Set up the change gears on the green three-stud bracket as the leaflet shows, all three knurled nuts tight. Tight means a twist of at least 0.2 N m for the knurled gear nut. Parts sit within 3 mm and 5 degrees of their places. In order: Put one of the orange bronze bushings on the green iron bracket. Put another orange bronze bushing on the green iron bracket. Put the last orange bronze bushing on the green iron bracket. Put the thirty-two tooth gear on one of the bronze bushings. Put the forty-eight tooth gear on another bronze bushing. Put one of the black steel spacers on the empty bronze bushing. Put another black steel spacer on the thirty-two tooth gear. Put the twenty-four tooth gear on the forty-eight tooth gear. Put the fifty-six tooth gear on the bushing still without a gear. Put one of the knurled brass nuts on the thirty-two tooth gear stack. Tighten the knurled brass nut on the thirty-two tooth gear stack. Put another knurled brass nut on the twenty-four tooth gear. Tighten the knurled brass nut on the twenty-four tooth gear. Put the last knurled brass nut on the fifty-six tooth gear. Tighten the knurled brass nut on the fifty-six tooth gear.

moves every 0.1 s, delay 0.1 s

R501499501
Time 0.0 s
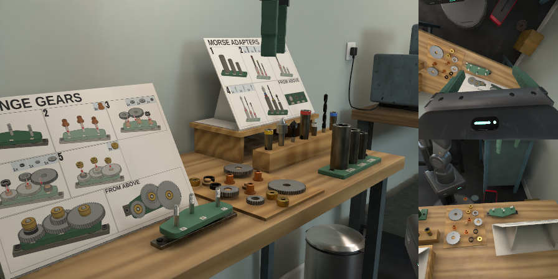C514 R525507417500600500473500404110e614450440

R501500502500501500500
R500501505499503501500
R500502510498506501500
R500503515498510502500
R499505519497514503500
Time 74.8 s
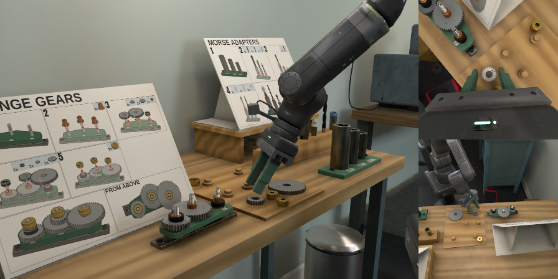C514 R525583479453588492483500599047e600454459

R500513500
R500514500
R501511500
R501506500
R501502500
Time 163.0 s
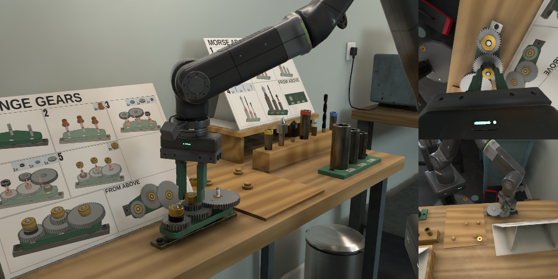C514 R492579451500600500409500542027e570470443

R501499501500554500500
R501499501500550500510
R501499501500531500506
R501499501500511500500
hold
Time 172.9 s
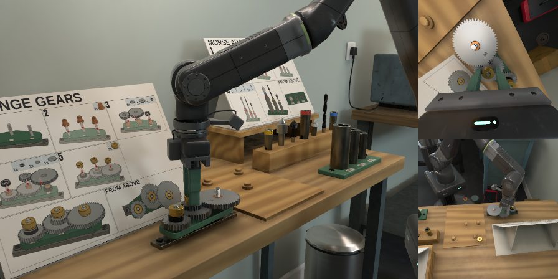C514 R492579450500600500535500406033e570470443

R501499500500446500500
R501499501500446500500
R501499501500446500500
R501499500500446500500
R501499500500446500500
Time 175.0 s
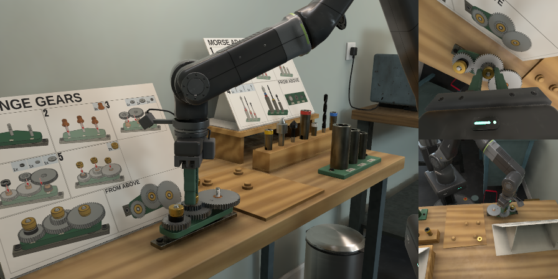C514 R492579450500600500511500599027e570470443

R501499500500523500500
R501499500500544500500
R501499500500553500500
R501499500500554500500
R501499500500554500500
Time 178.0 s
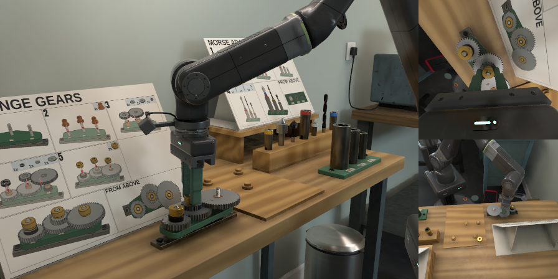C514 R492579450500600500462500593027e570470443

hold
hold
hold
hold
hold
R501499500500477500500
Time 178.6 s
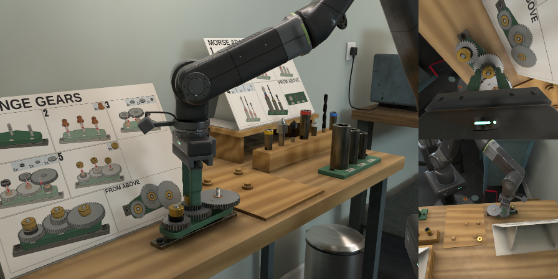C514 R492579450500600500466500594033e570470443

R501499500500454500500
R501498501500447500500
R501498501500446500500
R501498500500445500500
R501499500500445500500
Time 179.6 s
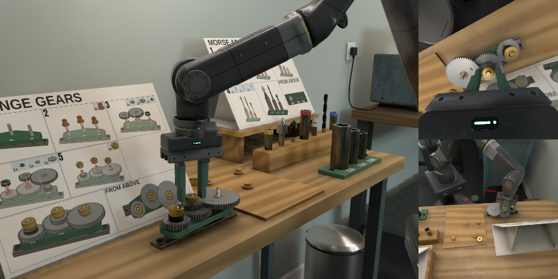C514 R492578450500600500416500445033e571470443

R501494501500485500505
R503489502500491500500
R505485504500489500500
R510487510500486500500
R514492517500484500500
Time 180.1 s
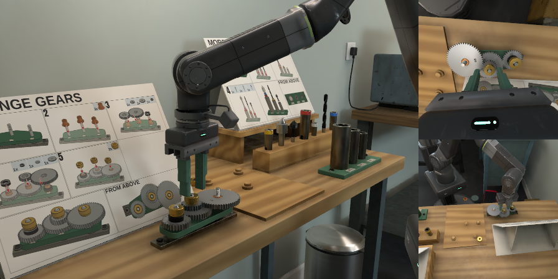C514 R493574451500600500444500417038e573468444

R516498526500483500500
R515502534500483500500
R512505541500483500500
R507505545500483500500
R500505548500484500500
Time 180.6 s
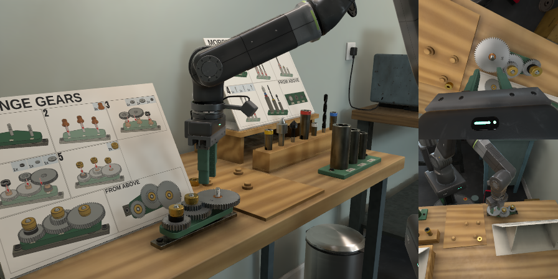C514 R500573467500600500473500404038e577465451

R494505550501485500500
R490504550501486500500
R487504549500486500500
R487506544500485500500
R488509537501485500500
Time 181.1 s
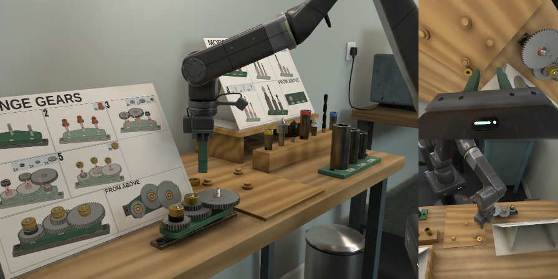C514 R497576494500600499502499400038e570471464

R491510527501486501500
R495510517501487501500
R498508508501490500500
R500506503500492500500
R500503500500495500500
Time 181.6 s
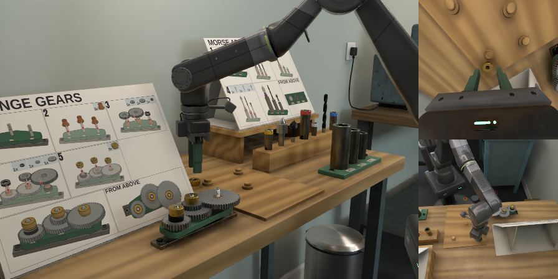C514 R492582507500600500527500404038e564477471

R501501500500497500500
hold
hold
hold
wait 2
R500499498
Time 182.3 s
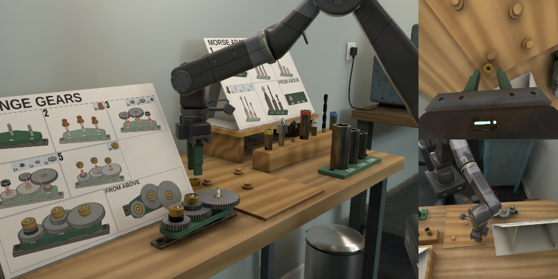C514 R492583508500600500533500406038e564478471

hold
hold
hold
R501504500
R501510500
R501514500
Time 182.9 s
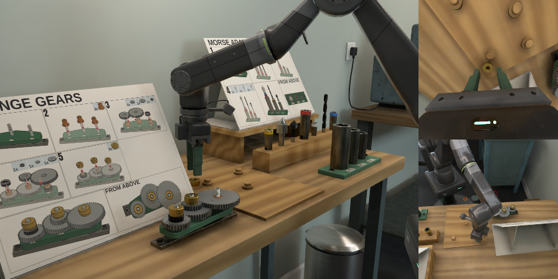C514 R492583507500600500533500405038e563478471

R501514500
R500511500
R500506499
R501502499
R501500500501499500500
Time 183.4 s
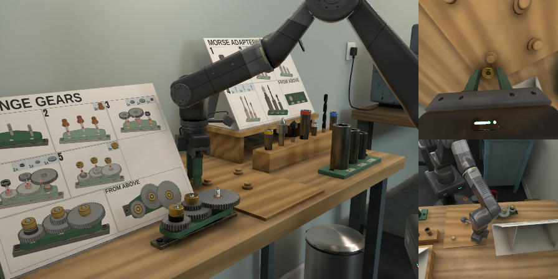C514 R492590507500600500533500405038e561481472

hold
R501500499500500500476
hold
R501499500
hold
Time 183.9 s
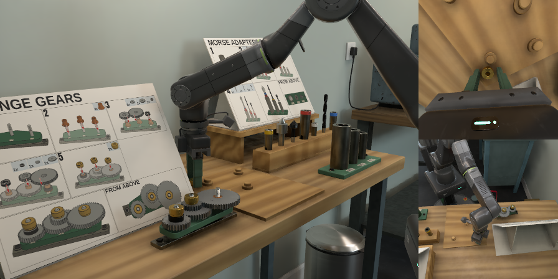C514 R492590507500600500533500406029e561481471

hold
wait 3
R501493500500497501500
R501485499500493501500
R503474494500490500500
R504465487500487500500
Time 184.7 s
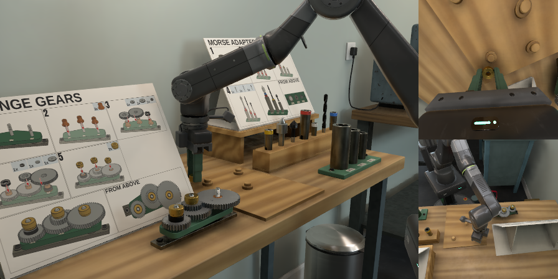C514 R492586507500600500540500408026e562479471

R508465474500486500500
R512470461500486500500
R514478452500486499500
R515485449500486499500
R515490448500485500500
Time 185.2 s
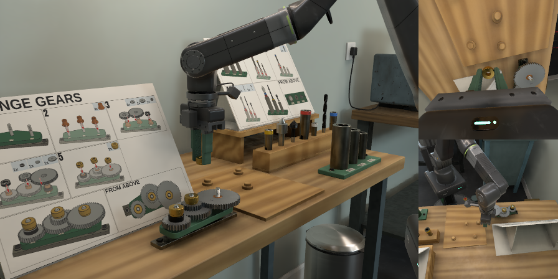C514 R497571488500600501563500422026e573469461

R516493449499486500500
R514496454499486500500
R512499461499486500500
R509505471500486500500
R506511480500486500500
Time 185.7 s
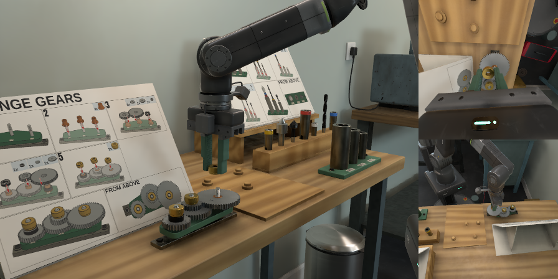C514 R504569463500600500582500442026e582462450

R504512490499489500500
R502508498499488500500
R501504501500473500500
R501501500500455500500
R502499500500447500500
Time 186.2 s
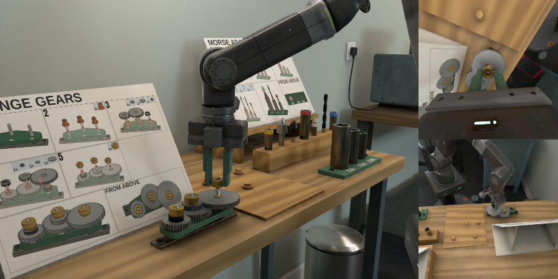C514 R505574459500600500598500479026e581463448

R501498501500446501500
R501498500500446501500
R501499500500450500500
R501500500500469500500
hold
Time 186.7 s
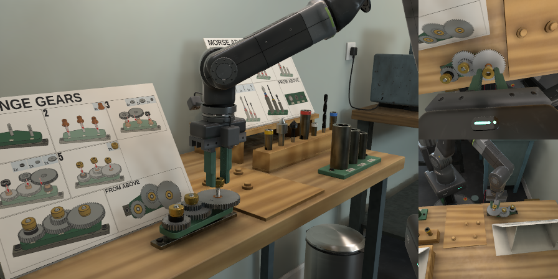C514 R505574459500600500573500568026e581463447

hold
R501498501500500500500
hold
R501499500
R502501500
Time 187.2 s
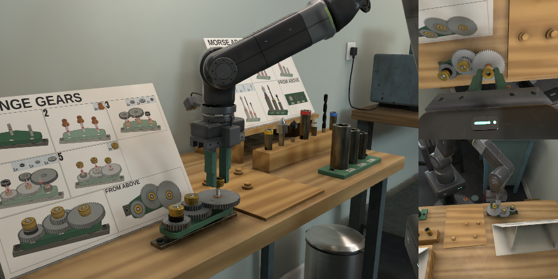C514 R505574459500600500571500571026e581463448

R502502501
R501503501
R501504501
R501504500
R501503500
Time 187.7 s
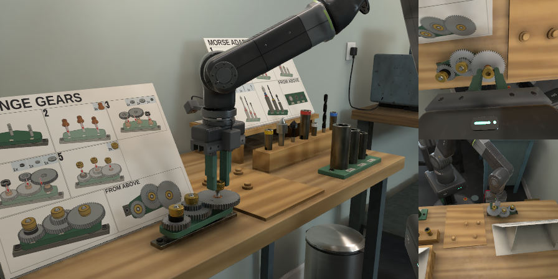C514 R505576459500600500571500571026e580463448

R501503500
R501503500
R501503500
R501503500
R501502501
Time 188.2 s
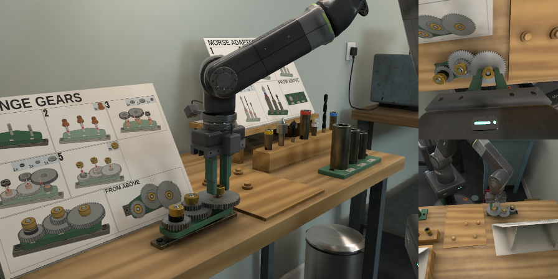C514 R505578459500600500571500571027e579464447

hold
hold
R501501500500522500500
R501501500500544500500
R501501500500552500500
R501501500500553500500
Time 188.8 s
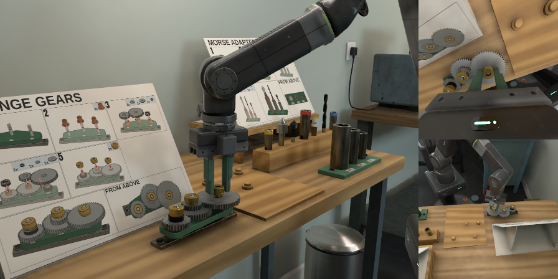C514 R505578459500600500593500535026e579464447

R501501500500553500500
R501501500500553500500
R501501501500553500500
R501501501500553500500
R501501501500553500500
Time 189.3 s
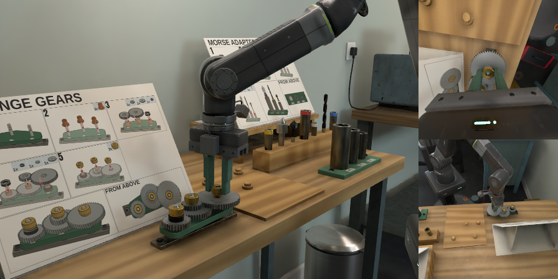C514 R505578459500600500580500440026e579464447

R501501501500553500500
R501500501500553500500
R501500501500553500500
R501500501500553500500
R501500501500552500500
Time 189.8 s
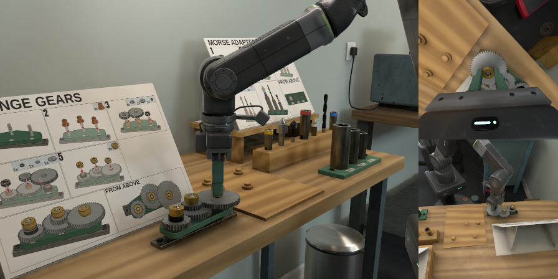C514 R505578459500600500492500400026e579464447

R501500501500552500500
R501500501500552500500
R501500501500552501500
R501500501500553501500
R501500501500553500500
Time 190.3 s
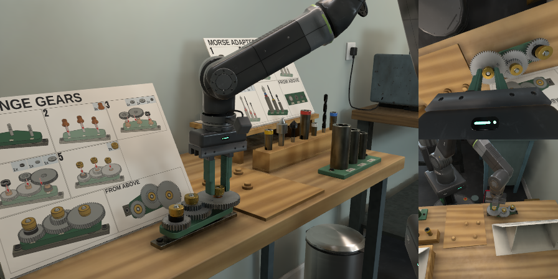C514 R505578460500600500412500453026e579464447

R501500500500552500500
R501499500500552501500
R501499500500552501500
R501499500500552500500
R501499500500552501500
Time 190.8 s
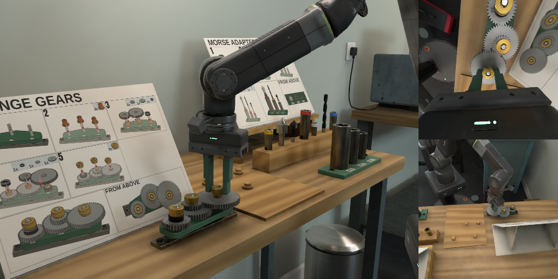C514 R505578460500600500413500549026e579464447

R501499500500553501500
R501499500500549500510
R501499500500530500506
R501499500500510501500
hold
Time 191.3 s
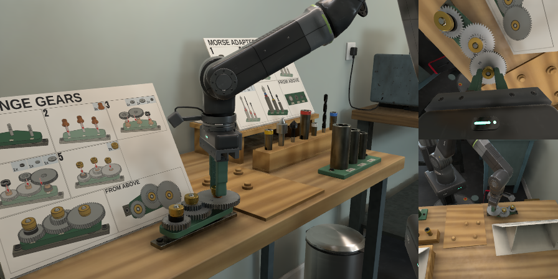C514 R505578459500600500471500596032e579464447

R501499500500500500500
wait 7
R501500501
hold
hold
hold
R501499501500477500500
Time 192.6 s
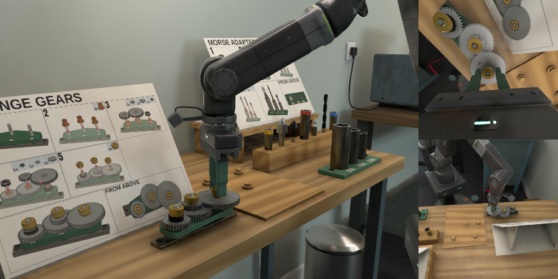C514 R505578460500600500472500596032e579464447

R501499501500454500500
R501499500500446500500
R501499500500446500500
R501499500500446500500
R501499500500446500500
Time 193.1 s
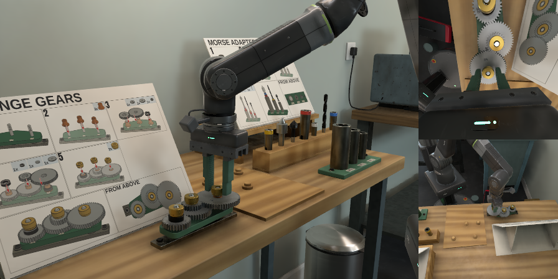C514 R505578460500600500413500550032e579464448

R501499500500446500500
R501500500500445500500
R501500500500445500500
R501499500500446500500
R501499501500446500500
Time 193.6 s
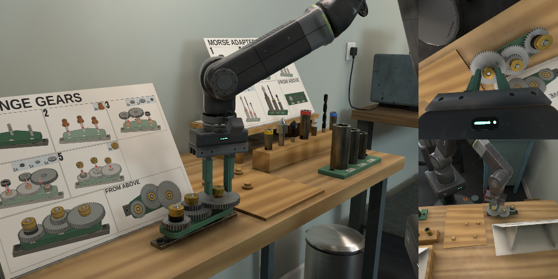C514 R505578460500600500413500450032e579464447

R501499501500446500500
R501499500500446500500
R501499500500446500500
R501500500500446500500
R501500500500446500500
